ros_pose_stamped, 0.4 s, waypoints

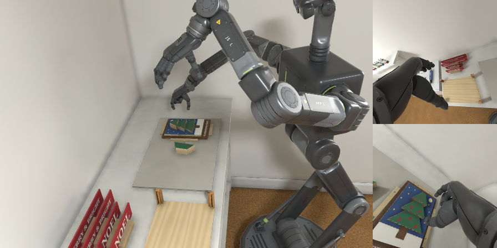R 427 -507 144, 0 -1 -100, 93 -37 1, 42, tips 15 8 124, 15 86 126, 7 44 70, -10 40 62, -22 40 55. L 501 109 621, 0 0 -100, -100 0 0, 96, tips 15 12 123, 21 -106 124, 4 -106 125, -13 -107 122, -28 -104 102. Base. Camera 616 958 1040, -12 -82 -56, -98 20 -9
right_pose: {position: {x: 0.4273, y: -0.5074, z: 0.1444}, orientation: {x: 0.828, y: 0.561, z: -0.004, w: 0.006}}
right_gripper: {position: 0.0417}
right_thumb: {thumb_x: 0.0153, thumb_y: 0.0084, thumb_z: 0.1245}
right_index: {index_x: 0.0148, index_y: 0.0862, index_z: 0.1258}
right_middle: {middle_x: 0.0066, middle_y: 0.0441, middle_z: 0.0705}
right_ring: {ring_x: -0.0103, ring_y: 0.0402, ring_z: 0.0621}
right_little: {little_x: -0.0221, little_y: 0.0396, little_z: 0.0555}
left_pose: {position: {x: 0.5008, y: 0.1088, z: 0.6207}, orientation: {x: -0.707, y: 0.707, z: -0.001, w: 0.001}}
left_gripper: {position: 0.0960}
left_thumb: {thumb_x: 0.0151, thumb_y: 0.0120, thumb_z: 0.1231}
left_index: {index_x: 0.0211, index_y: -0.1056, index_z: 0.1242}
left_middle: {middle_x: 0.0040, middle_y: -0.1062, middle_z: 0.1253}
left_ring: {ring_x: -0.0125, ring_y: -0.1069, ring_z: 0.1215}
left_little: {little_x: -0.0281, little_y: -0.1044, little_z: 0.1022}
base: {forward: 0.0000, left: 0.0000, turn_left: 0.000}

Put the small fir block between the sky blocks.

right_pose: {position: {x: 0.4254, y: -0.5070, z: 0.1464}, orientation: {x: 0.827, y: 0.562, z: 0.000, w: 0.003}}
right_gripper: {position: 0.0535}
right_thumb: {thumb_x: 0.0144, thumb_y: 0.0005, thumb_z: 0.1244}
right_index: {index_x: 0.0149, index_y: 0.0938, index_z: 0.1257}
right_middle: {middle_x: 0.0066, middle_y: 0.0437, middle_z: 0.0736}
right_ring: {ring_x: -0.0103, ring_y: 0.0402, ring_z: 0.0645}
right_little: {little_x: -0.0210, little_y: 0.0395, little_z: 0.0578}
left_pose: {position: {x: 0.5017, y: 0.1079, z: 0.6201}, orientation: {x: -0.707, y: 0.707, z: 0.001, w: -0.001}}
